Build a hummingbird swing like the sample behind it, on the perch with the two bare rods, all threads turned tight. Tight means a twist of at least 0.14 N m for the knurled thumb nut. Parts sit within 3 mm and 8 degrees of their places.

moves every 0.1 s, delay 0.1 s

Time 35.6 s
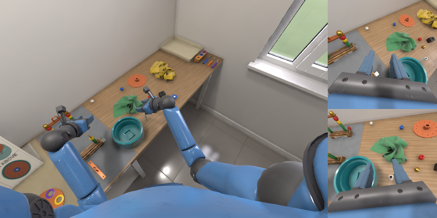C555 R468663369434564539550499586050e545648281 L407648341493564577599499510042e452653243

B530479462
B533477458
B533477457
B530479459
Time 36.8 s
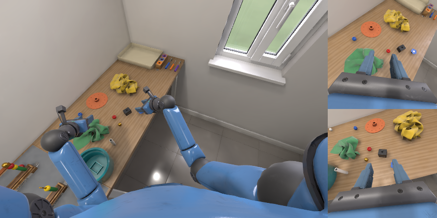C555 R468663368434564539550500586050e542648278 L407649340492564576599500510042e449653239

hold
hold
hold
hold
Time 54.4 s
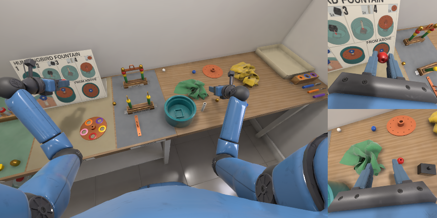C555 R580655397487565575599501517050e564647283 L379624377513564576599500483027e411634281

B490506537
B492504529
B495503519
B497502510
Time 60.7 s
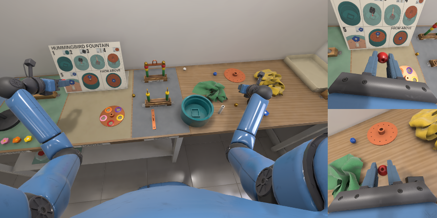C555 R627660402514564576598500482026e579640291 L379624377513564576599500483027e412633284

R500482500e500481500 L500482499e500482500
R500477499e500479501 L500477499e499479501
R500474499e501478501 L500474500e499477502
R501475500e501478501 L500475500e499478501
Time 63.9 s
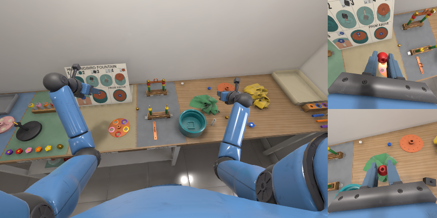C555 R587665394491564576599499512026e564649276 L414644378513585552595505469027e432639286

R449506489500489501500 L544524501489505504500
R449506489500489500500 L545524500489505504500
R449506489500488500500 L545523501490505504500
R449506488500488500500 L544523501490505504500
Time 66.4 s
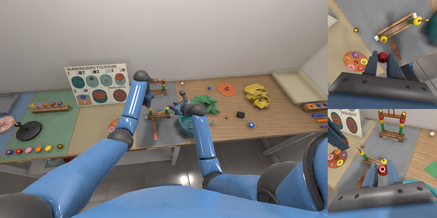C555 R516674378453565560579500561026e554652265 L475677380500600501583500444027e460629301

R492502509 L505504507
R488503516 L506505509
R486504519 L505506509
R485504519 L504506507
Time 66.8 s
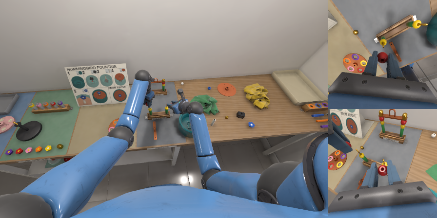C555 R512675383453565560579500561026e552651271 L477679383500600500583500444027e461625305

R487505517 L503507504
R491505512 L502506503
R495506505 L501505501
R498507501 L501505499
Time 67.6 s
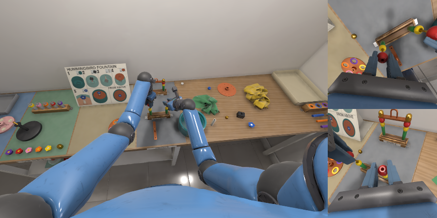C555 R506681390453565560579500562026e550649276 L479684384500600501583500444027e462624306

hold
hold
hold
hold
R500499500
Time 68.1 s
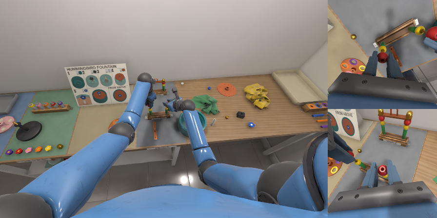C555 R506682389453565560579500561026e550650276 L479685385500600501583500444027e462624306

R500499500 L499499499
R500499500
hold
hold
R500506500 L500507499
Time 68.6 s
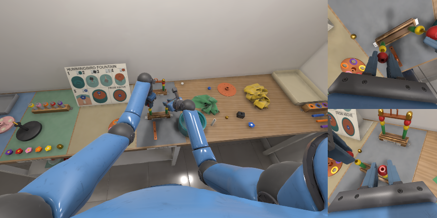C555 R506682389453565560579500561026e550650276 L479685384500600501583500444027e462624306

R500513500 L500514499
R500514500 L500515500
R501512499 L500511500
R501510499 L500509500
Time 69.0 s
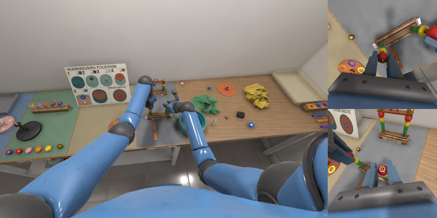C555 R506688390453565560579500562026e550650276 L479691384500600500583500444027e462624306

R500507500 L500507499
R500503500 L500503500
hold
L500500500
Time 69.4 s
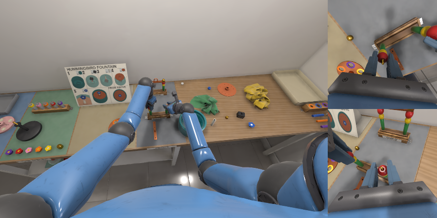C555 R506690390453565560579500561026e550650276 L479693384500600501583500444027e462623306

hold
R500500499500500500524 L500500500500500500524
hold
hold
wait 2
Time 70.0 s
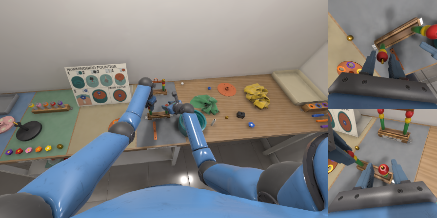C555 R506690389453565560579500561050e550650276 L479693384500600500583500444049e462623306

hold
R501498499 L500498499
R506494492 L500489499
R511489484500499500500 L500479499
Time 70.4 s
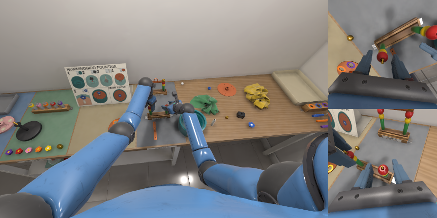C555 R508689388453565560579500561050e551650274 L479691384500600500583500444051e462624306

R512485477500496500500 L501472494503500498500
R510484474500492500500 L501470486507500495500
R500488478500488500500 L500477478511500492500
R489494483500484500500 L500485474514500491500
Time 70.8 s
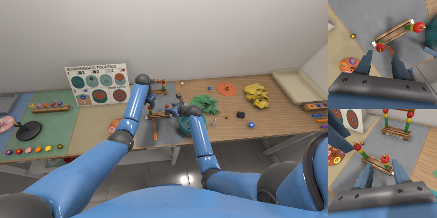C555 R511683378447565554571500570050e553652267 L479679379507599511583500444051e459634295

R485498486500482500500 L500488473515500490500
R485501487500481500500 L501488474515500490500
R485504487500481500500 L501489473514499490500
R486506486500482501500 L501488473514499489500
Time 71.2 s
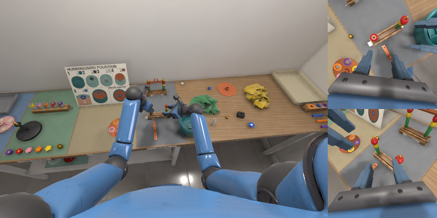C555 R504683372434565538549500587050e553651271 L479674367521592533583501445051e454646274

R487508485500482501500 L501487472515500489500
R487511485500482500500 L501487472515500490500
R487515485500481500500 L501487471515500490500
R487517486500481500500 L500486472515500490500
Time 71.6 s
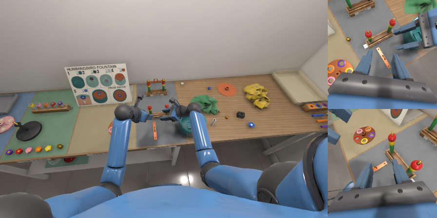C555 R498688366425564517522500597050e552650276 L480668355535578552583500445051e449652251

R487520485499482500500 L500488476513500491500
R488522485499483500500 L500491482511500493500
R490521487500484500500 L501495490506500496500
R492517490500486500500
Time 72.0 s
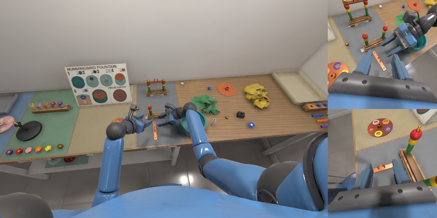C555 R493698359423564497496500600050e551647283 L480664347542565564583500445051e448653235

R495509495500492500500
L500500501
R500500499
hold
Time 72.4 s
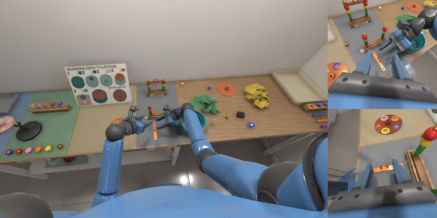C555 R492700358424564491489500599050e550646285 L480664346542565563583500445051e447653234

hold
hold
R496508499
R491517499
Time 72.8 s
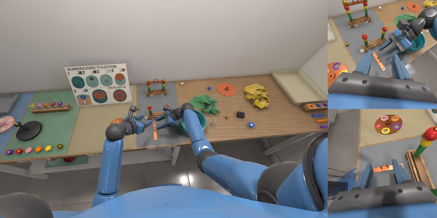C555 R491701358424564491489500599050e549646286 L480664347542565563583500445051e447653235

R487522498500500499500
R487523498
R489520498
R493517499
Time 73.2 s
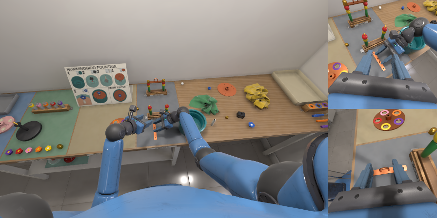C555 R486711357424564491489500599050e547645289 L480664347542565563583500445051e448653234

R496514499
R497512499
R499508500
R500502500
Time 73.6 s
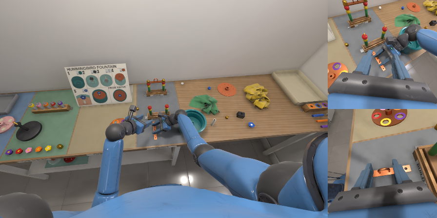C555 R484716356424564491489500599050e546643292 L480664347542565563583500445051e447653234

hold
R500500499500500500460
R500500500500500500460
R500499500500500500460
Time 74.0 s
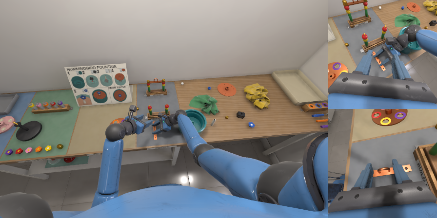C555 R484716356424565491489500599050e546643292 L480664347542565563583500445051e447653234

hold
R500500500500500500461
hold
hold
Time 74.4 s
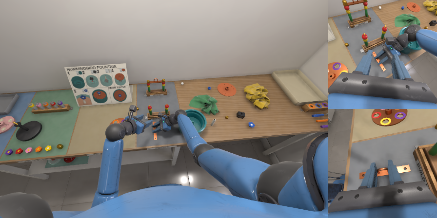C555 R484716357424564491489500599029e546643292 L480664347542565563583500445051e447653235

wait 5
R500501500
hold
hold
R500490500
R500477500
R501465500
R504460501500501500500
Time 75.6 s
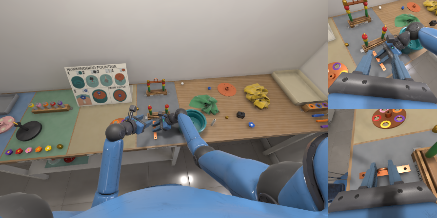C555 R484710356424565491489500599029e547645287 L480664346542565563583500445051e448653234

R510467503500508501500
R516476506500515501500
R521484508500518501500
R524488509500518500500
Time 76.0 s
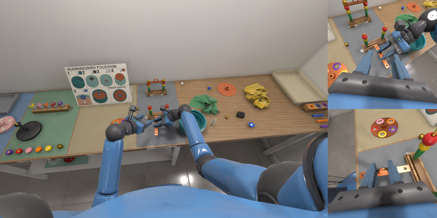C555 R490696359424565504504500600029e551649277 L480664347542565563583500445051e448653234

R525490509500518500500
R526490509500519500500
R528489509500519500500
R530489509500518500500
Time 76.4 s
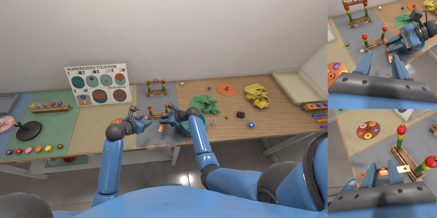C555 R501692362428565525532500595029e554652268 L480664347542565563583500445051e447653234

R532490509501518500500
R534490509501518500500
R537489509500518500500
R539489510500518500500
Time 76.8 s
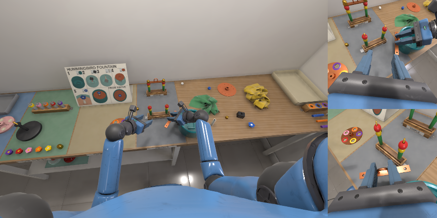C555 R516687367437564544557500582029e555653260 L480664347542565563583500445051e447653234

R541490510500518500500
R543489510500519500500
R545490509500519500500
R547490509500518500500
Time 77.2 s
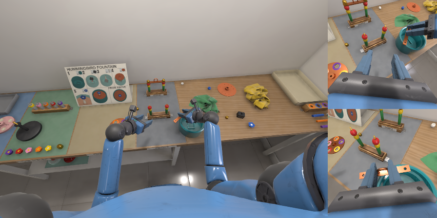C555 R535682371452564560578500563029e556653256 L480664347542565563583500445051e447653234

R550489510500518500500
R552489510500518499500
R552490510500517499500
R553489510500517500500
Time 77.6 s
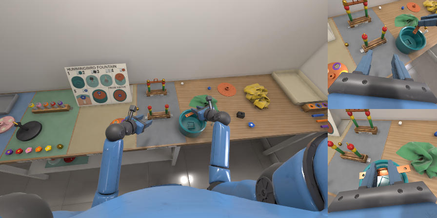C555 R557678375470564570592500539029e557653258 L480664347542565563583500445051e447653234

R551489509500517500500
R546491507500517499500
R537493506500514499500
R527494504500509500500
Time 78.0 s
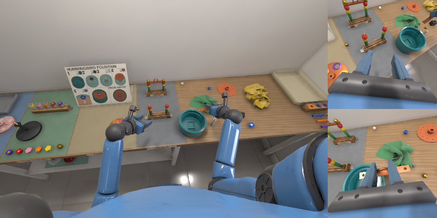C555 R579674379488564576599500515029e559652261 L480664347542565563583500445051e447653234

R515497502500505500500
hold
hold
hold
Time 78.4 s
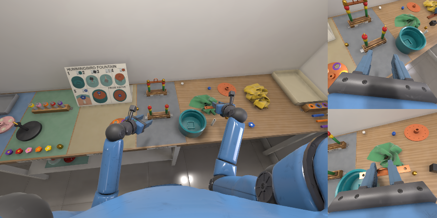C555 R584673380493564576600500509029e559652262 L480664347542565563583500445051e447653234

hold
hold
B500504500
B500512500
B500521500
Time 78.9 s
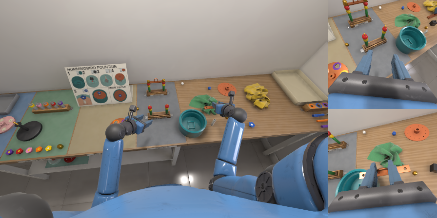C555 R583673380493564576600500509029e558652262 L479664346542565563583500445051e446653234

B500529500
B500537500
B500544500
B501548500
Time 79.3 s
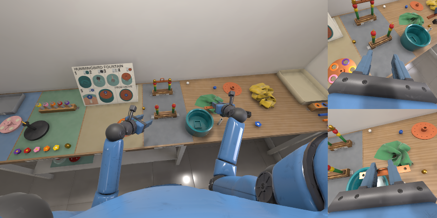C555 R584673380493564576600500509029e559652262 L480664347542565563583500445051e447653234

B501552500
B500555500
B500558499
B500558499
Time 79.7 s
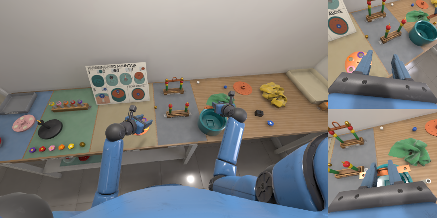C555 R584673380493564576600500509029e559652262 L479664346542565563583500445051e447653234

B500558500
B500557501
B501554500
B501549499
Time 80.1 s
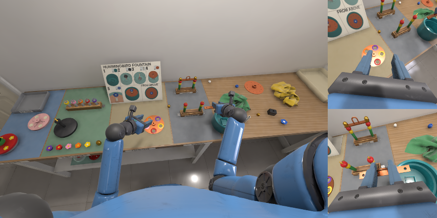C555 R584672380493564576600500509029e560652263 L480664347542565563583500445051e448653235

B500544500
B500538500
B500531500
B500523500
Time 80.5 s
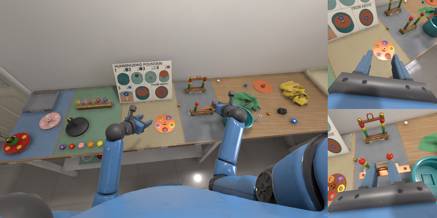C555 R584672380493564576600500509029e560652262 L480664347542565563583500445051e448653234

B500515500
B500506500
hold
hold
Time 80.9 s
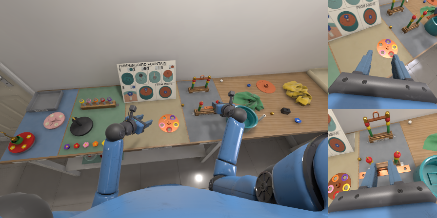C555 R584672380493564576600500509029e560652262 L480664347542565563583500445051e448653234

hold
hold
hold
R494498498 B500500500
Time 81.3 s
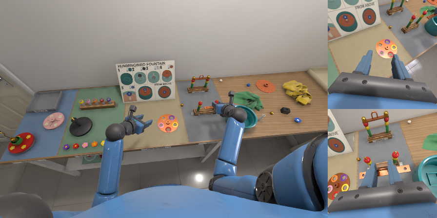C555 R584673380493564576600500509029e559652262 L480664347542565563583500445051e447653234

R493499498
hold
R500500499
R500500499
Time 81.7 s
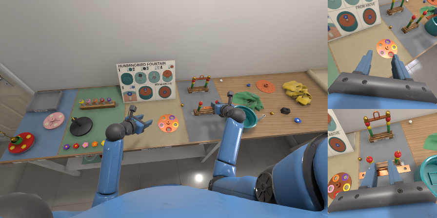C555 R582672379493564576600500509029e559652261 L480664347542565563583500445051e447653234

hold
hold
hold
hold
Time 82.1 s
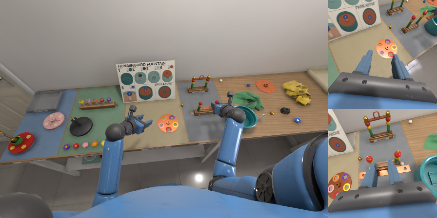C555 R582672379493564576600500509029e559652261 L480664347542565563583500445051e448653234

R500499500
hold
hold
hold
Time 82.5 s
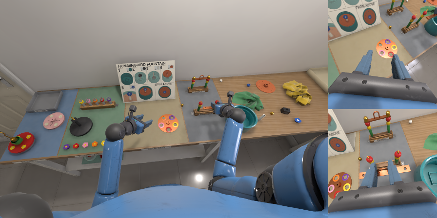C555 R582672379493564576600500509029e559652261 L480664347542565563583500445051e447653234

R499501509
R498503520500499500500
R498504526
R499504528
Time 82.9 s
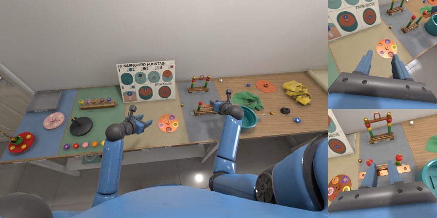C555 R582674386492564576600500510029e561651268 L480664347542565563583500445051e448653235

R499504528
R499504525
R498505517
R499506509
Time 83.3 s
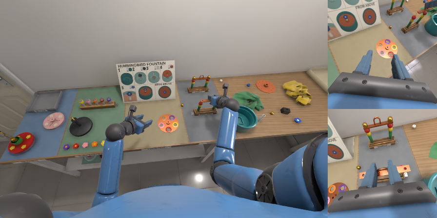C555 R581676397492564576600500510029e563649276 L480664346542565563583500445051e447653234

R500507503
R500508500
R500508499
R500507499
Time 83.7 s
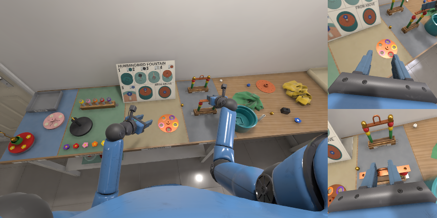C555 R581679398492564576600500510029e563649277 L480664347542565563583500445051e447653234

hold
hold
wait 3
R501500500
hold
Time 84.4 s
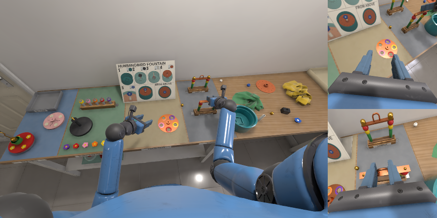C555 R581680398493564576600500510029e563649277 L480664347542565563583500445051e447653234

hold
hold
R500502500
R500505500
hold
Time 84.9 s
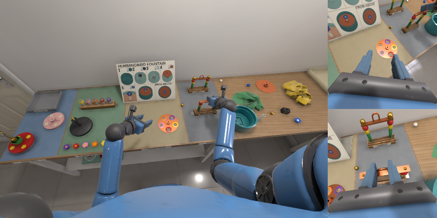C555 R581681398493564576600500510029e563649277 L480664347542565563583500445051e447653234

R500501499
hold
hold
R500499500500500500523
hold
